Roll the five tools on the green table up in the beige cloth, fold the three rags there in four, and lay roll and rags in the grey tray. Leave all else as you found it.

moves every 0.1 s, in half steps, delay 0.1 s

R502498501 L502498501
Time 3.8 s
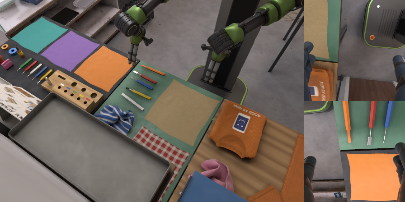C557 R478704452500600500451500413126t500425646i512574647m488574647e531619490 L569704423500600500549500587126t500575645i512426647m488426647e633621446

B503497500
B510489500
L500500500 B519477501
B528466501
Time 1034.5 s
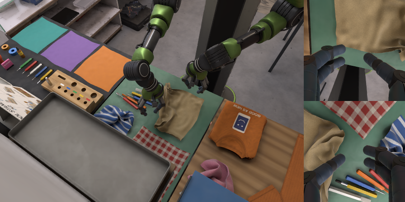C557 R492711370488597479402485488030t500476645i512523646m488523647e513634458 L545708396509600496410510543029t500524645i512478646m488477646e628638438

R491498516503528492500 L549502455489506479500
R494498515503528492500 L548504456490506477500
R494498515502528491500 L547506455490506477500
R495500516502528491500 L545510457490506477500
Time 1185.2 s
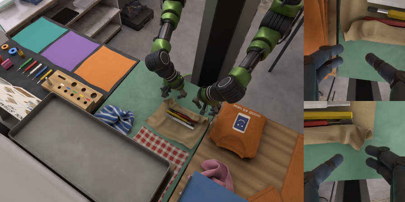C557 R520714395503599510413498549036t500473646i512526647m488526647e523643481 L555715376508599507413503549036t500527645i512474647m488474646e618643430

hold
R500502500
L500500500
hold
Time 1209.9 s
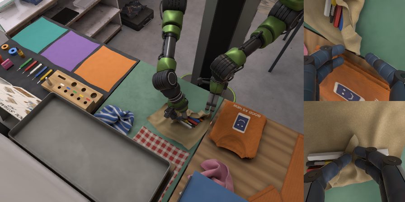C557 R521726370498600501418498558001t500488646i512507647m488505647e520639460 L560717379486591460530542586034t500527646i512476646m488475647e628642439

Rt500506500i500494500
Rt500506499
R500504503t500504499
Rt500507497i500494497m500493497
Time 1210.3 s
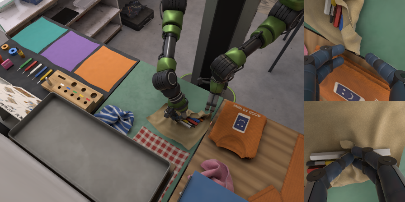C557 R521726370498600501418498558000t500491646i512504648m488503648e520639460 L560717379486591460530542586034t500527646i512476646m488475647e628642439

Rt500513494i500490495m500489495
Rt500517492i500486493m500486493
Rt500515492i500488494
hold
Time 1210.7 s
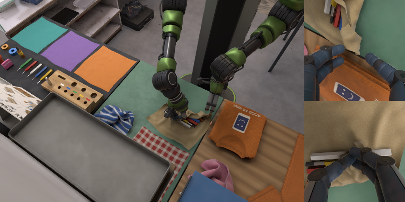C557 R521726370498600501418498558000t500494645i512500646m488501647e520639460 L560717379486591460530542586034t500527646i512476646m488475647e628642439

R502502501
hold
hold
R503502502
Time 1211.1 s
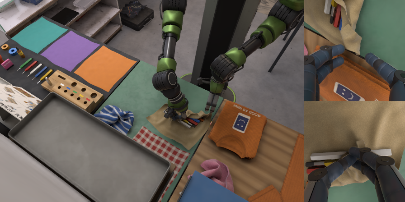C557 R521726370498600502418497558000t500495644i512500646m488501647e520639459 L560717379486591460530542586034t500527646i512476646m488475647e628642439

R504502501
hold
R503502500
hold
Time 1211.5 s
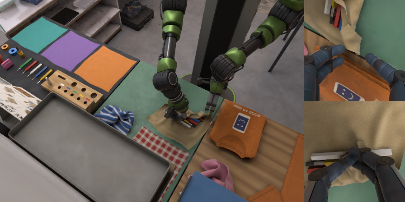C557 R521726370498600502418497558000t500495644i512500646m488500647e520639459 L560717379486591460530542586034t500527646i512476646m488475647e628642439

R503502500
hold
R504502501
hold
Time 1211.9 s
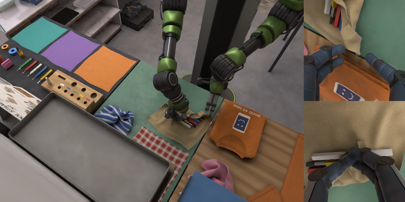C557 R522726370498600502418497558000t500495644i512500646m488500647e520639459 L560717379486591460530542586034t500527646i512476646m488475647e628642439

hold
R502502501
hold
hold
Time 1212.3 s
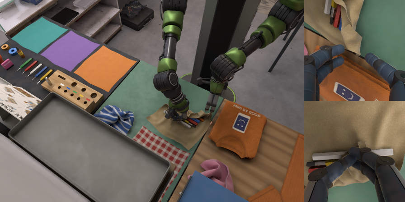C557 R522726370498600502418497558000t500495644i512500646m488500647e520639459 L560717379486591460530542586034t500527646i512476646m488475647e628642439

hold
hold
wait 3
R500496503
R499492504
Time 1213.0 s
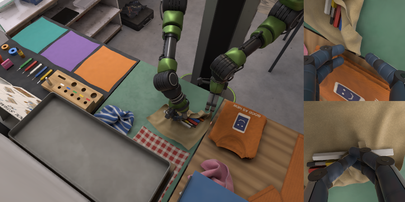C557 R522726370498600502418497558000t500495644i512500646m488500647e520639459 L560717379486591460530542586034t500527646i512476646m488475647e628642439

R498488506
R496484505
R494484508
R491486508
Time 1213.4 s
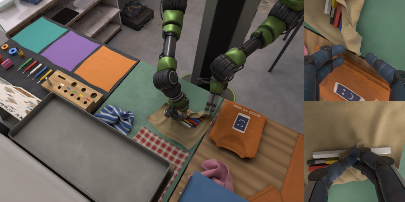C557 R522724370498600502418497558000t500495644i512500646m488500646e520639460 L560717379486591460530542586034t500527646i512476646m488475647e628642439

R490488510
R489490512
R486490512
R485492514
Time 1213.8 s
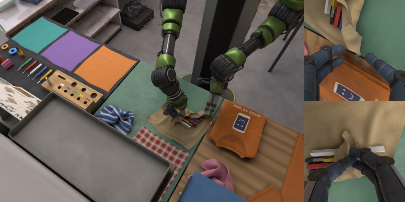C557 R519722372498600501418497558000t500495644i512500646m488500646e520640463 L560717379486591460530542586034t500527646i512476646m488475647e628642439

R490492510t500501500i500502499m500502499
R495496506t500499501i500504500m500504500
Rt500498501
Rt500501500i500501500m500500499
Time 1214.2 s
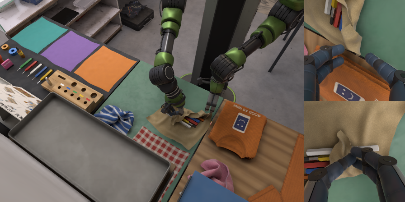C557 R518721373498600502418497558000t500494645i512504646m488503646e520640464 L560717379486591460530542586034t500527646i512476646m488475647e628642439

Rt500501499i500499499
R500498500t500502499i500498499m500498499
R500494493504500505500t500497500i500503500m500503500
R500490483507500510500t500488501i500513501m500513501
R503488477511500516500t500482501i500519501m500519501
R503490477511500516500t500484501
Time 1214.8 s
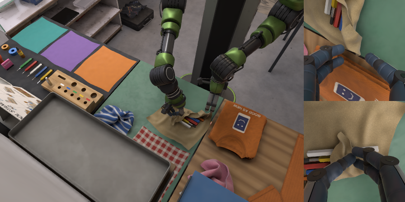C557 R518720371494600504418493557004t500489645i512509646m488509647e520639460 L560717379486591460530542586034t500527646i512476646m488475647e628642439

R504492478511500516500
R502496481511500516500
R503496482512500517500
R502498487512500517500
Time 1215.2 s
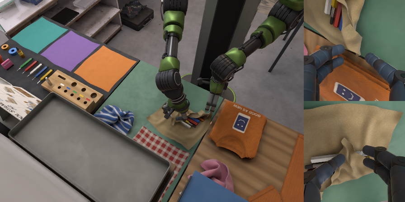C557 R518719368486599510419483557029t500476646i512522647m488522647e521638455 L560717379486591460530542586034t500527646i512476646m488475647e628642439

R504500488512500517500
R506504489513500520500
R506510489514500521500
R506514492514500521500
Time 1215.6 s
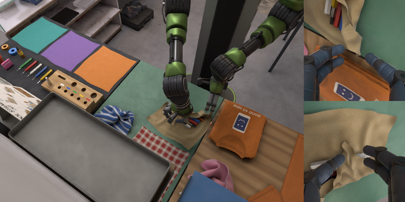C557 R518720365474595519423468555030t500476646i512523647m488522647e523634446 L560717379486591460530542586034t500527646i512476646m488475647e628642439

R505518494514500521500
R504518495513500520500
R502518497
R500516500
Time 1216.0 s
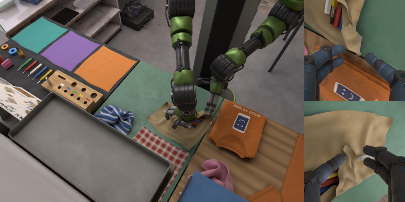C557 R519723364463589527427454551030t500476646i512523647m488522647e525629436 L560717379486591460530542586034t500527646i512476646m488475647e628642439

R500516503
R499514504500500500500
R499512504
R498508503
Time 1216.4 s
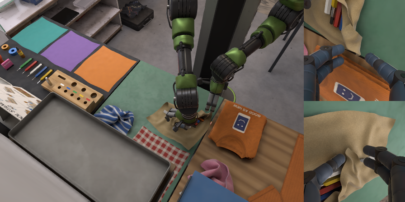C557 R519726364462588528428453551030t500476646i512523647m488522647e525627434 L560717379486591460530542586034t500527646i512476646m488475647e628642439

R496504502
R494502505
R492500507
R491500508
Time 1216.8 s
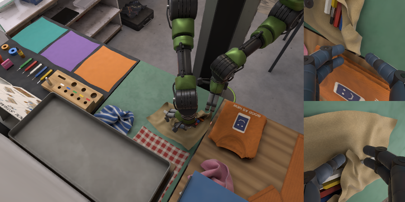C557 R518727364462588527428453551029t500476645i512523647m488522647e525627434 L560717379486591460530542586034t500527646i512476646m488475647e628642439

R494500508
hold
hold
Rt500499500
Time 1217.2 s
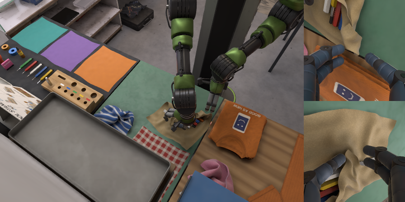C557 R517727365462588527428453551029t500476645i512523647m488522647e525628435 L560717379486591460530542586034t500527646i512476646m488475647e628642439

hold
R498500503
R498500506
R496500509
R496500512t500498501
R496500512
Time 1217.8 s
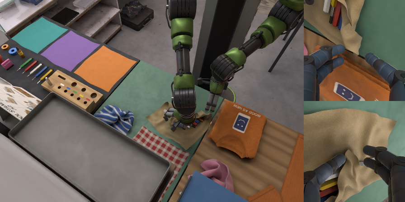C557 R517727366462588528428453551029t500477645i512523647m488522647e524629436 L560717379486591460530542586034t500527646i512476646m488475647e628642439

R496500512
R494500511
hold
hold
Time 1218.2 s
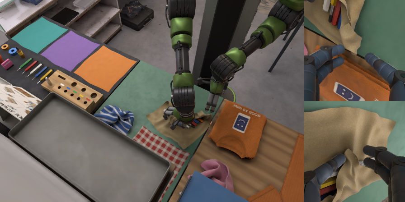C557 R516727367462588527428453551029t500476646i512523647m488522647e524630438 L560717379486591460530542586034t500527646i512476646m488475647e628642439

hold
hold
R500502503t500505500i500494499m500494499
Ri500494500
R502502501t500505500m500494500
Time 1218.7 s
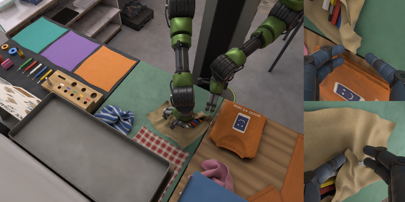C557 R516727367462588527428453551028t500477646i512522647m488522647e524630438 L560717379486591460530542586034t500527646i512476646m488475647e628642439

R503500500t500505500i500495500m500495500
R503500500t500505500i500495500m500495500
R504500501t500505500i500494500m500494500
Rt500505500i500495500m500495500
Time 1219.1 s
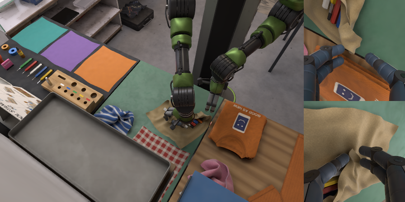C557 R516728367462588528428453551014t500484646i512515647m488515647e524629437 L560717379486591460530542586034t500527646i512476646m488475647e628642439

R502502501t500505500i500494500m500495500
R502502501t500505500i500494500m500495500
Rt500505500i500494500m500495500
R503500500t500505500i500494500m500494500
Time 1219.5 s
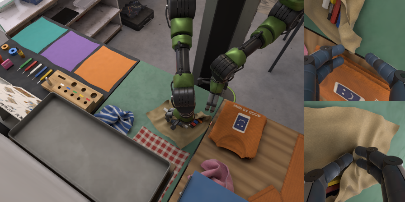C557 R516728367462588528428453551003t500489646i512509647m488509647e524629437 L560717379486591460530542586034t500527646i512476646m488475647e628642439

R503500500t500505500i500494500m500494500
Rt500507499i500493499m500493499
Rt500505498i500495498m500496498
Rt500510495i500492496m500491496
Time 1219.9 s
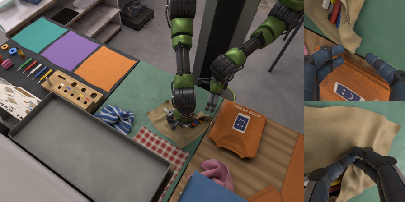C557 R517728367462588528428453551000t500493646i512503648m488505648e525629436 L560717379486591460530542586034t500527646i512476646m488475647e628642439

Rt500516492i500488494m500487494
Rt500517491i500487493m500486493
Rt500515492i500488494
hold
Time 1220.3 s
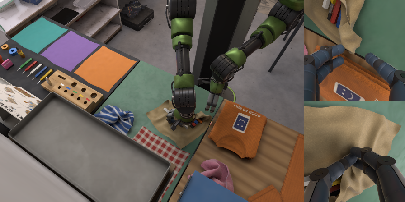C557 R517728367462588528428453551000t500497645i512501646m488503647e525629436 L560717379486591460530542586034t500527646i512476646m488475647e628642439

hold
hold
hold
R500494503497500498500
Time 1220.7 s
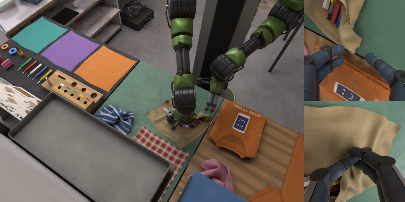C557 R517728367462588528428453551000t500497645i512501646m488503647e525629436 L560717379486591460530542586034t500527646i512476646m488475647e628642439

R499488504495500494500
R496484505493500492500
R495484506493500490500
R495486506493500490500
